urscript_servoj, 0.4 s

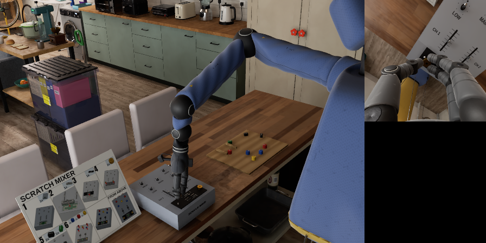R joints 98 10 -110 107 -64 0 -116, 641 147 139, 2 11 -99, 53 -84 -8, 8, tips 0 -16 177, 15 14 177, -15 16 178. Torso joints 885. Base. Camera -265 1044 1087, 62 -64 -45, -73 -68 -5
servoj([1.7089, 0.1672, -1.9136, 1.8630, -1.1208, 0.0028, -2.0232])
rq_move(241)
set_thumb([0.000, -0.016, 0.177])
set_index([0.015, 0.014, 0.177])
set_middle([-0.015, 0.016, 0.178])
set_torso([0.885])
set_base([0.000, 0.000, 0.0000])

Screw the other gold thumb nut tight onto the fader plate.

servoj([1.7041, 0.0811, -1.9443, 1.7867, -1.1779, 0.0515, -2.0458])
rq_move(255)
set_thumb([0.000, -0.009, 0.174])
set_index([0.015, 0.008, 0.175])
set_middle([-0.015, 0.009, 0.175])
set_base([0.000, 0.000, -0.0003])
